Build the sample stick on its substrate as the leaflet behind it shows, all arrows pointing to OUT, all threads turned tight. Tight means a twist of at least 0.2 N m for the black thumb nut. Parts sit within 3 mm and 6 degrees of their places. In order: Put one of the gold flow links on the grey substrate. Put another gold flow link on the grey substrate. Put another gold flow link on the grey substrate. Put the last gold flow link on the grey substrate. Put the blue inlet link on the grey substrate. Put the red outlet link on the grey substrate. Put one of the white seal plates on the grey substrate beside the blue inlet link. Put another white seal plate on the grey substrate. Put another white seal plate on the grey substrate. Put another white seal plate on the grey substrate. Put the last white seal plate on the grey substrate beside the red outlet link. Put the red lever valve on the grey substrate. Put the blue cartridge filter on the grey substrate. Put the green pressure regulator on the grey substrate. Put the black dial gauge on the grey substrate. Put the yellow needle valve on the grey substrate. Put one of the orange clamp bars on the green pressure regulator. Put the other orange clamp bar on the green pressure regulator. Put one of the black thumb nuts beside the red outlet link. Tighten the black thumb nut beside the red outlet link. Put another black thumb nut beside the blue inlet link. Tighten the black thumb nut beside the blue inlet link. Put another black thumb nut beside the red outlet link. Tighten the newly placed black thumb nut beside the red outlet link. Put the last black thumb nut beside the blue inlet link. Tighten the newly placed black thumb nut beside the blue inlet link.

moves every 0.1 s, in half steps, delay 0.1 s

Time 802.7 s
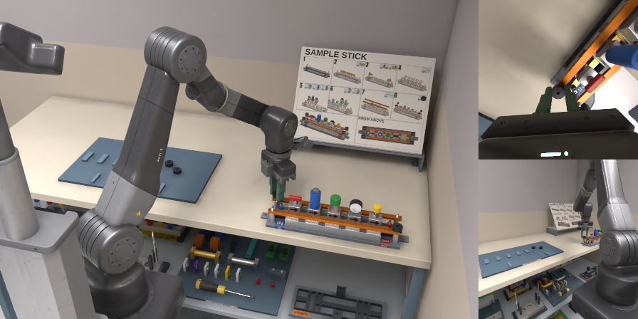C533 R522721541500600500526500403024e462601505

R498500499500610500500
R498500499500608500500
R498500499500608500500
R498500499500610500500
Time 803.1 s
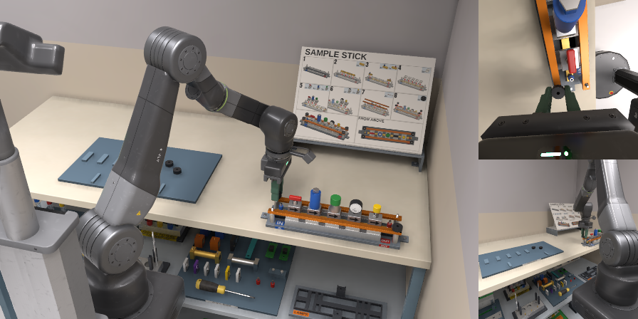C533 R522721541500600500446500416024e462601505

R498500499500610500500
R498500499500610500500
R498500499500610500500
R498500499500608500500
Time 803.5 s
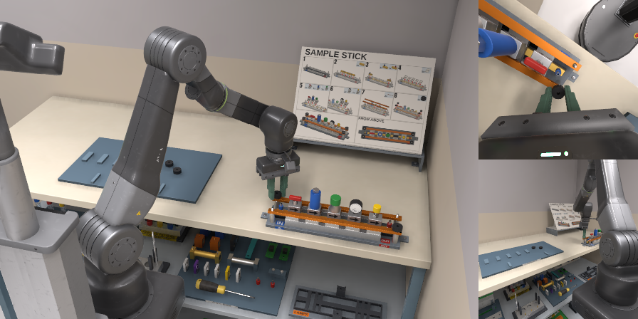C533 R522721541500600500403500474024e462601505

R498500499500604500500
R498500499500588500500
R498500499500564500510
R498498499500534500507
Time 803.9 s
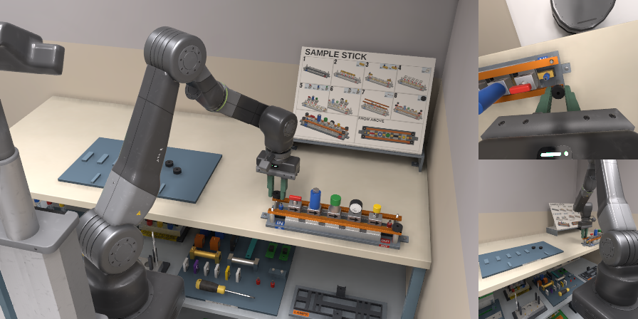C533 R522721541500600500412500548024e462601505

R498498499500512500500
hold
hold
hold
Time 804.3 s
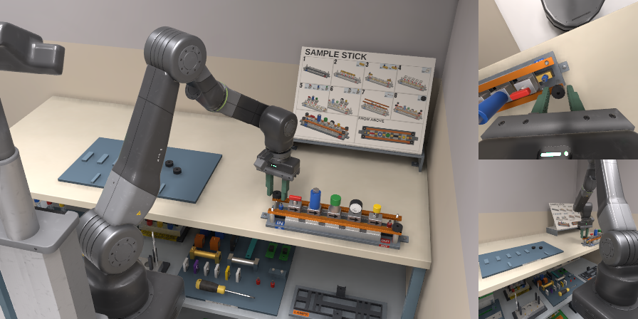C533 R522721541500600500415500553034e462601505

hold
hold
hold
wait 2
R497500498500454500500
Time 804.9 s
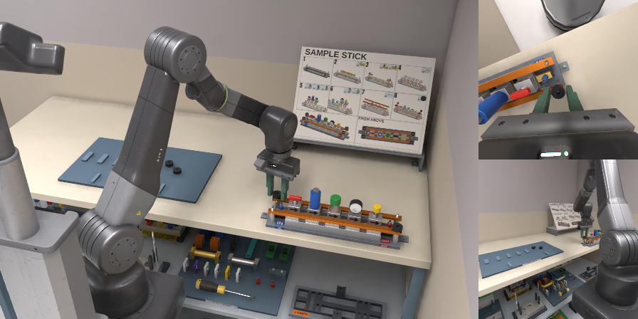C533 R522721541500600500415500552031e462601505

R497500498500406500500
R498498499500392500500
R498498499500392500500
R498498499500390500500
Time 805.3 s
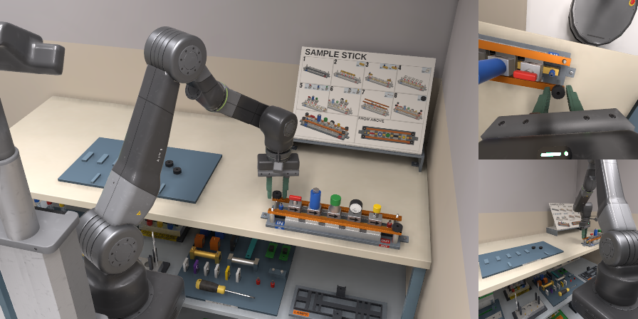C533 R522721541500600500401500489031e462601505

R498498499500390500500
R498498499500392500500
R497498498500392500500
R497498498500390500500
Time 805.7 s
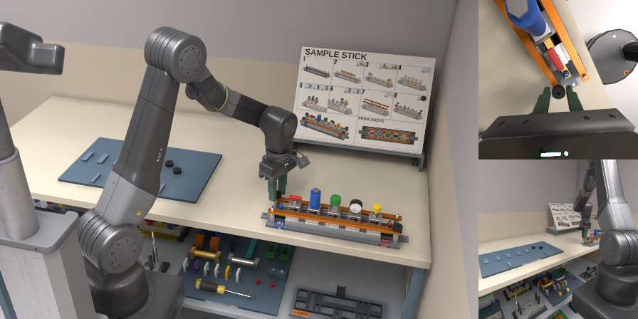C533 R522721541500600500441500419031e462601505

R498498499500390500500
R498498499500392500500
R498500499500392500500
R498498499500390500500
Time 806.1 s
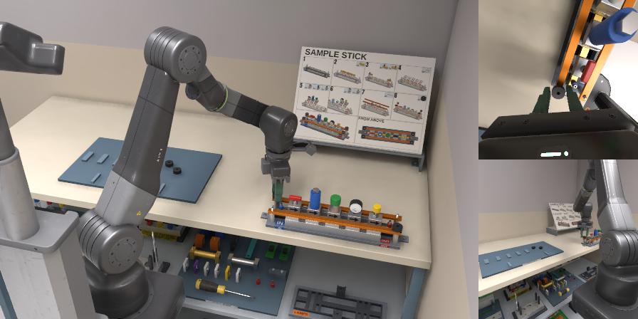C533 R522721541500600500531500405031e462601505

R498498499500390500500
R497498498500392500500
R497498498500392500500
R498498499500390500500
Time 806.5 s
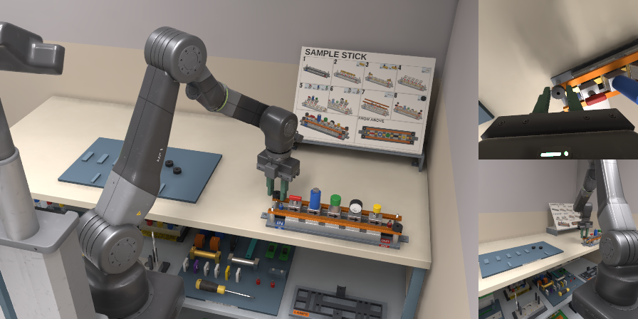C533 R522721541500600500591500459031e462601505

R498498499500390500500
R498500499500392500500
R498498499501392498500
R498498499501390498500
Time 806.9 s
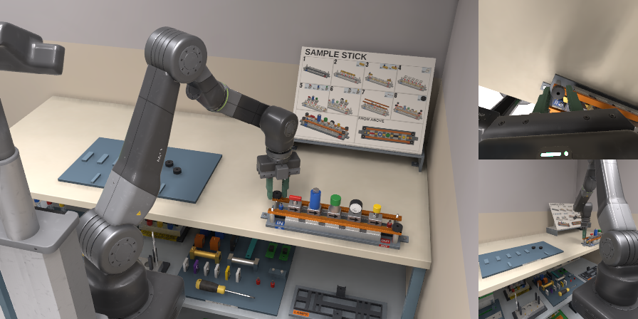C533 R522721541500600500595500530031e462601505

R497498498500390500500
R497500498500390500500
R498498499500394500500
R498498499500414500500
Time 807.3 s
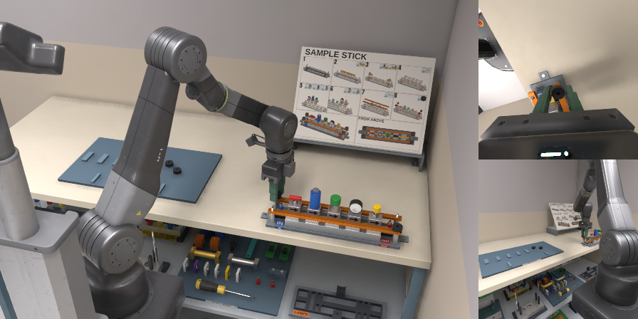C533 R522721541500600500541500591031e462601505

R498498499500438500500
R498498499501466498500
R498498499501488498500
hold
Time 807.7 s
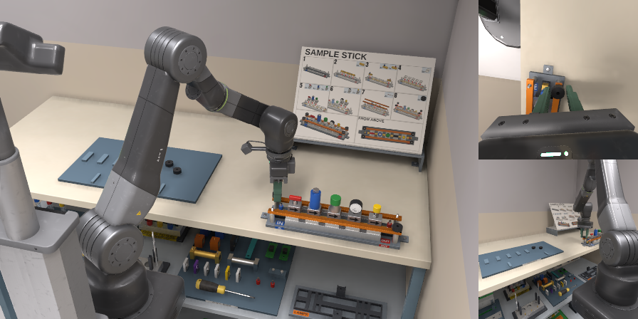C533 R522721541500600500503500600031e462601505

R497498498500502500482
hold
R498498499500500500500
hold
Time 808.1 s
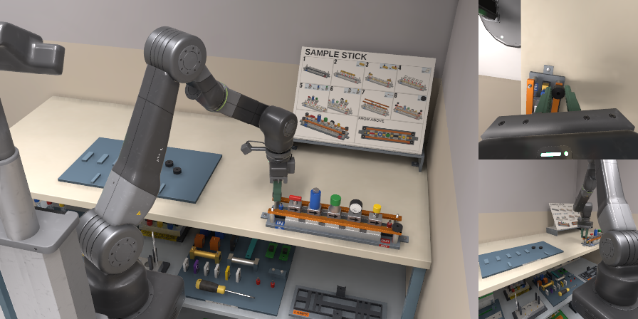C533 R522721541500600500503500600024e462601505

hold
hold
R498500499500546500500
R498500499500594500500
R498500499500608500500
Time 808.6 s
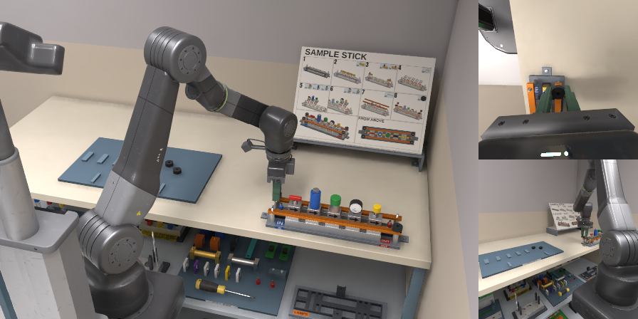C533 R522721541500600500527500596024e462601505

R498500499500608500500
R498500499500608500500
R498500499500610500500
R498500499500610500500
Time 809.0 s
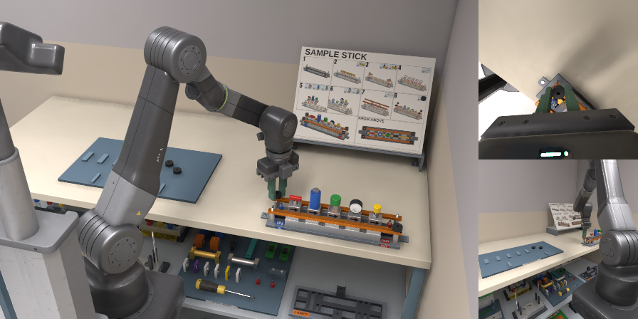C533 R522721541500600500593500535024e462601505

R498500499500610500500
R498500499500610500500
R498500499500608500500
R498500499500608500500
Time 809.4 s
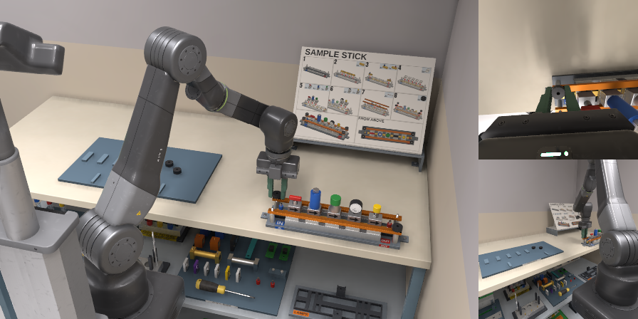C533 R522721541500600500589500454024e462601505

R498500499500610500500
R497500498500610500500
R497500498500608500500
R497500498500608500500
